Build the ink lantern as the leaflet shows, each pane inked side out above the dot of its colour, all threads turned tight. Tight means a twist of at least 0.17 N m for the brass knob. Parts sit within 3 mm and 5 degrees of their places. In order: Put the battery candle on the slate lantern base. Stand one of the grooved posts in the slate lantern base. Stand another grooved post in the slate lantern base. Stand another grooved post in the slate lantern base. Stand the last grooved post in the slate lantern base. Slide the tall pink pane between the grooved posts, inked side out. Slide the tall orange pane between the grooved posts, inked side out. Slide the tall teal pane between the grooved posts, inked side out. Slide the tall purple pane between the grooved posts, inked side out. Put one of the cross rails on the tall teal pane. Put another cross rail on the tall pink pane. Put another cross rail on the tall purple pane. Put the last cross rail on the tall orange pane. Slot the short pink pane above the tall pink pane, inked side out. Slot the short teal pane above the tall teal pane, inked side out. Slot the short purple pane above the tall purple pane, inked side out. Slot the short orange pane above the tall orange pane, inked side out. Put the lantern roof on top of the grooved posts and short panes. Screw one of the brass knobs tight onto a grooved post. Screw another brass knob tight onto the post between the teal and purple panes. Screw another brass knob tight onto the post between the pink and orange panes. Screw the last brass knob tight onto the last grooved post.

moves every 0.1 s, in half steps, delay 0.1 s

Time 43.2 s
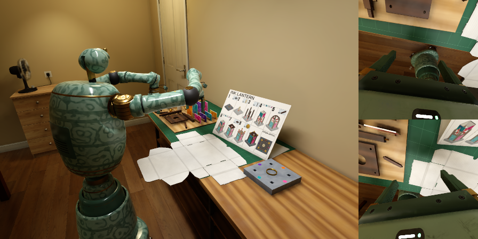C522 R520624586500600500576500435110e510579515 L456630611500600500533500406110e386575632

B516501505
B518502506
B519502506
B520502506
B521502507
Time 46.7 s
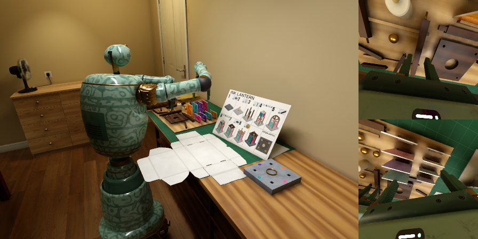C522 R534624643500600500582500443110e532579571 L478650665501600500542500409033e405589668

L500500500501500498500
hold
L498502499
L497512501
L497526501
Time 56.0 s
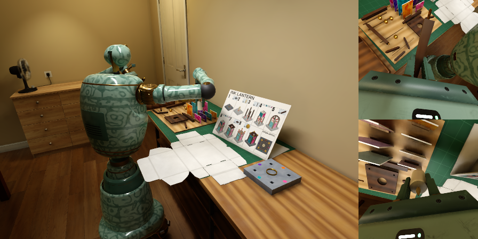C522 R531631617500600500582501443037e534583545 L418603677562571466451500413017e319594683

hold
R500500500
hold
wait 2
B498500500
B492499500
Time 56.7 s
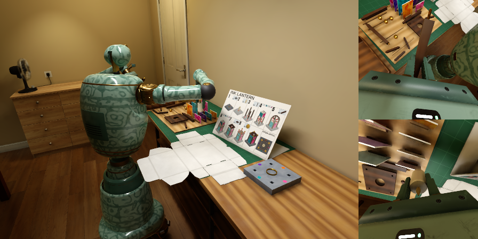C522 R531632617500600500582500443037e534584544 L418603676562571466451500413017e319594683

R499498497 B482497500
L498496495500500500500 B473496500
B464495500
B456493500
B448492500
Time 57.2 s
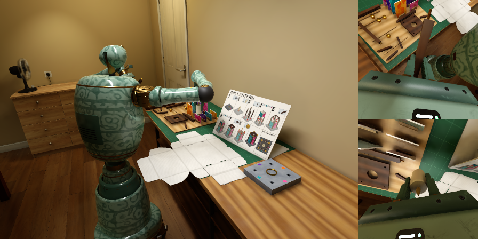C522 R525632602500600500582500443037e528584529 L412603662562571465451500413017e313594668

B442491500
B437490500
B433490500
B431490500
B431490500
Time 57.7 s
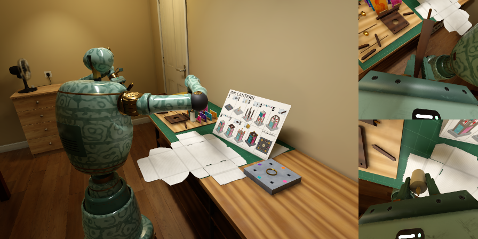C522 R513632570500600500582500443037e516584498 L400603629562571465451500413017e301594636

B431489500
B433489500
B436490500
B440491500
B445492500
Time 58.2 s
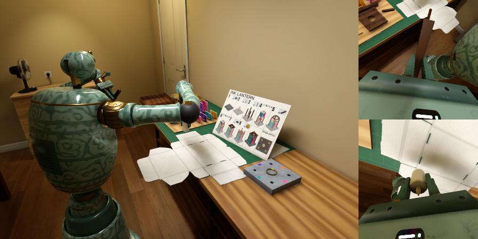C522 R501632537500600500582500443037e504584464 L388603596562571465451500413017e289594603

B453493500
B460494500
B469495500
B477497500
B488498500
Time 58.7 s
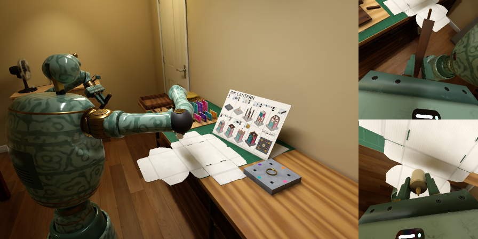C522 R494632518500600501582501443037e497584446 L381603577562571466451500413017e282594584

B496498500
B500495500
B500488500
B500481500
B500475500
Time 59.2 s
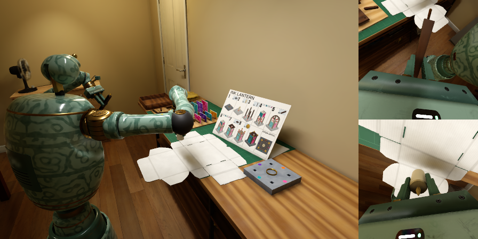C522 R498632514500600500582500443037e500584443 L385603574562571465451500413017e285594581

B500468500
B500462500
B500457500
B500452500
B500448500
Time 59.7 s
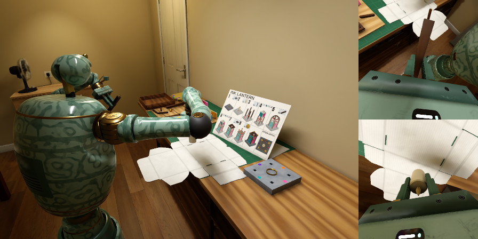C522 R515632505500600500582500443037e518584432 L402603564562571465451500413017e304594571

B500444500
B500441500
B500439500
B500438500
B500438500
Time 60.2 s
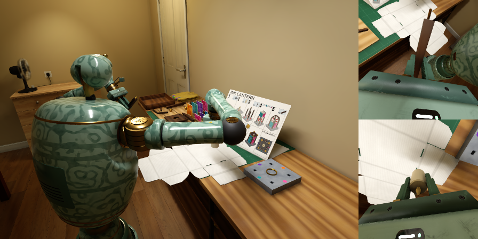C522 R543632489500600500582500443037e546584417 L430603549562571465451500413017e331594555

B500438500
B499439499
B499441499
B500443500
B500446500
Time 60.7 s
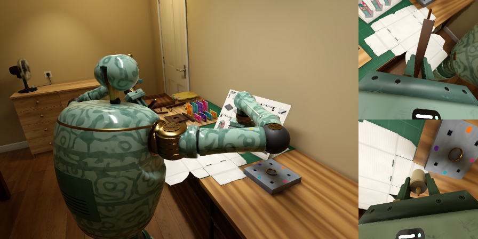C522 R571632473500600500582501443037e573584401 L458603533562571465451500413017e359594540

B500451500
B500456500
B500461500
B500467500
B500473500
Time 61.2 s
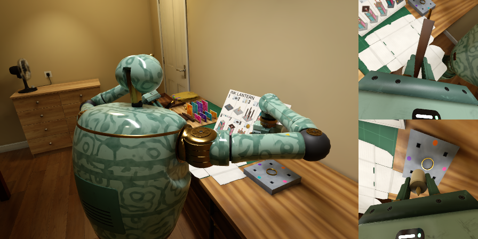C522 R591632462499600500582501443037e593584390 L478603522561571465451500413017e379594529

B500480500
B500486500
hold
hold
hold
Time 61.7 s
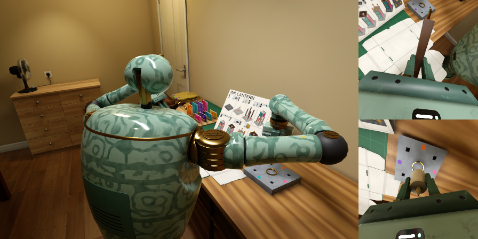C522 R596632459500600500582501443037e599584387 L483603519561571465451500413017e384594526

hold
hold
hold
hold
R498522499
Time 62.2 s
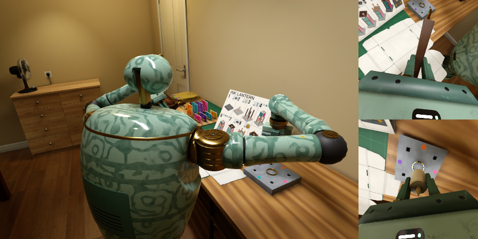C522 R596632459500600500582500443037e599584387 L483603519562571465451500413017e384594526

R498546499501500498500
R498556499
R498552499
R498540499
R500524500
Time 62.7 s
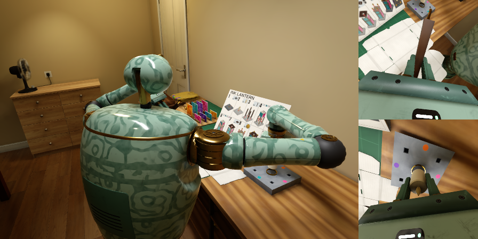C522 R596645459500600500582500443037e598588387 L483603519562571465451500413017e384594526

R500510500
hold
hold
hold
R499506497
R499512497
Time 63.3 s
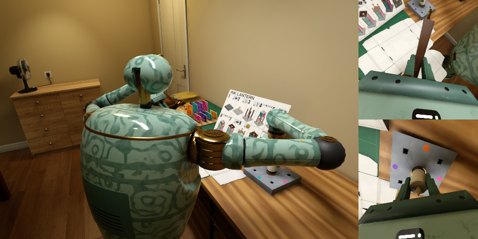C522 R596647459500600501582500443037e598588387 L483603519562571465451500413017e384594526

R499514497
R498514499
R498512499
hold
R500502500
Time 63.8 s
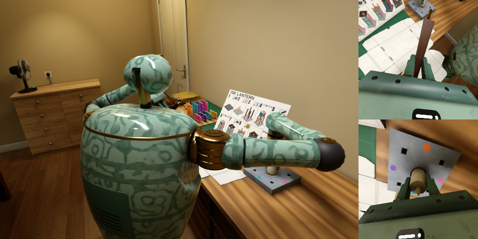C522 R596650459500600501582500443037e598589387 L483603519562571465451500413017e384594526

hold
hold
R500500500502502501519 L532502482
R500496500 L566506466
R501472498500500500500 L580508457
R498442499 L575506459502498501500
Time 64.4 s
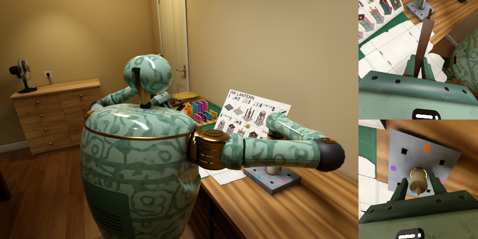C522 R596648459500600501582500442056e598589386 L494604513561571465451500413017e394595529

R487424505501500503500 L554504467
R475416513504498506500 L536502479
R452418525508498512500 L517502490
R429422536512498518478
R412426544514496524500
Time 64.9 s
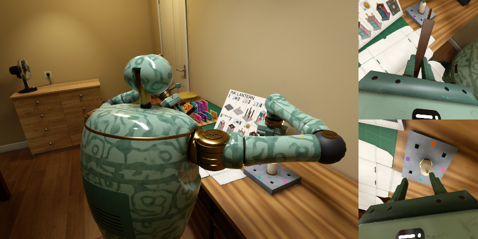C522 R586627464492599507582510444041e599583389 L503605508561571466451500413017e403595531

R407428546515496526500
R406428548515496526500
R406428548515496526500 L501498498
R404428549515496526500
R406428548515496526500
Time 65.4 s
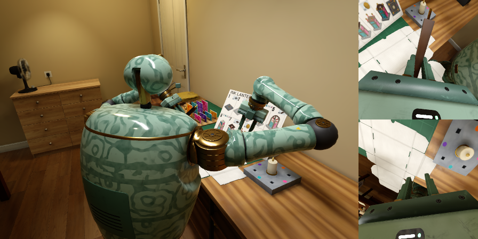C522 R561608477470593519579536450034e598578400 L503605508561571466451500413017e403595531

R406428548516498527500
R406428548516498527500
R405426547516496527500e488482552 L498498499
R406426548516496527500e486482551
R412434546515498524500
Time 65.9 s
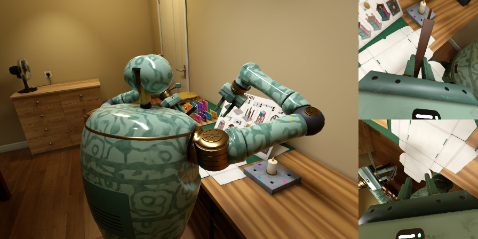C522 R534587491447579531568561460034e596573414 L503605508561571466451500413017e403595531

R417446544514498522500
R432468535510498517500
R451492526508498512500
R469506517
R483508508
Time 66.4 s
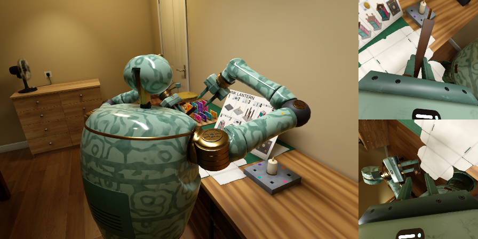C522 R521583498438571534562571465034e592573424 L503605508561571466451500413017e403595531

R492506503
hold
hold
hold
R494510504
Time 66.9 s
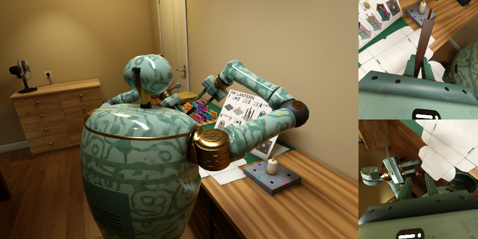C522 R520584499438571535562571466034e592573425 L503605508561571466451500413017e403595531

R484520511501502503500
R476528515503502503500
R471532516503500503500
R469534515
R472530514
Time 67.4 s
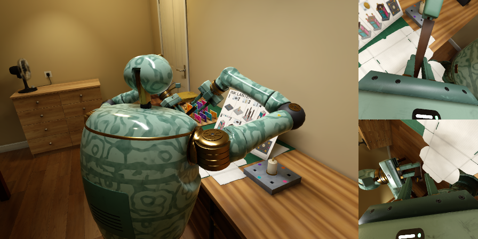C522 R514591503437569536560573466034e591578429 L503605508561571466451500413017e403595531

R478522510
R486514507
R492508503
hold
hold
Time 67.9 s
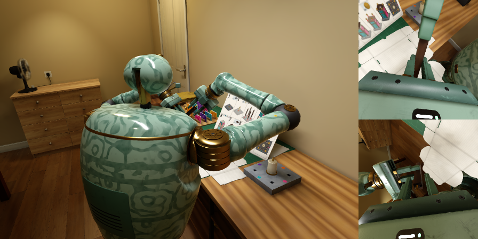C522 R510595505437569536560573466034e589579432 L503605508561571466451500413017e403595531

R501498498500500500466
hold
hold
hold
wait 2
L498500499500500500521
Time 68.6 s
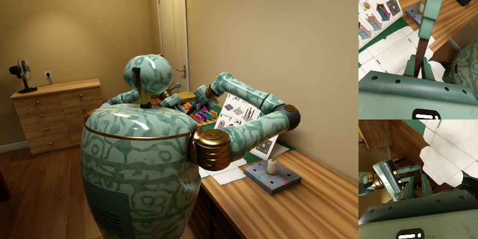C522 R510595505437569536560573466017e589579432 L503605508561571466451500413018e403595531

hold
hold
L501498498
L493492506503502499500
L478482519506508501500
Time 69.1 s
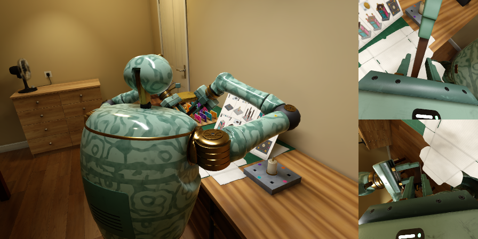C522 R511595505437569536560573466017e589579432 L502605509561571466451501413038e402595531

R520502494497504497500 L472490538517520501500
R558510482490512489500 L477510556531536503500
R592516471483516484500 L486532566544550504500
R609518465478518479500 L492548573552558506500
R615520463477520479500 L494558578554564507494
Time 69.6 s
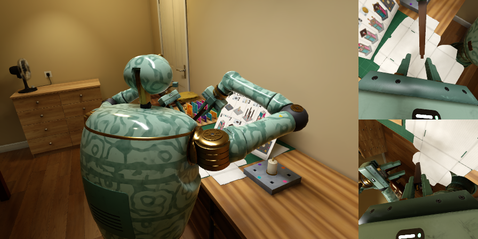C522 R531598499450580533563560450017e593576422 L497611526546584472421525445038e405593532

R617520464477522479500 L492558582551568509500
R617520462477522477500 L493558580545572511500
R617518462477520477500 L493556580543572512500
R616518462477520477500 L492556582541574516500
R617518462477522477500 L492554582536576518500
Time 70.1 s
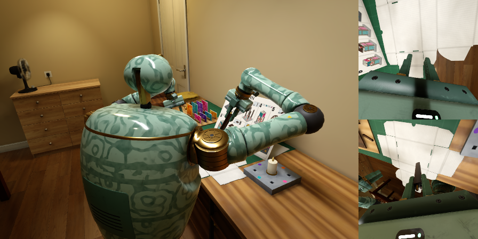C522 R558603490471592525561538430017e596572410 L495624546523596484404525508032e418597532

R618518461477522477500 L494554578530576520500
R618518461477522479500 L493550576528572521500
R616518462477522479500 L493542565523560517500
R613516463479520478500 L496530544517544512500
R598518467481518478500 L498518525512526508500
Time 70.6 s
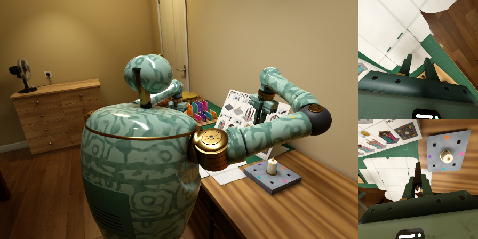C522 R589608480492599509550512414017e597570404 L493636563502600498423503564032e432601529

R578520471485514485500
R550522481490508489500
R524518491494504493500
R508510497
hold
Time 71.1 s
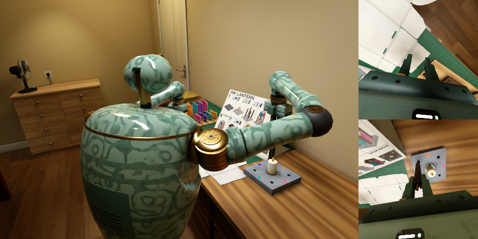C522 R601613476501600501544500410017e597571404 L493637564501600501426500567032e433601529

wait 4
L500498500
hold
hold
L500498500
hold
R498500499
R498502499
R501506498
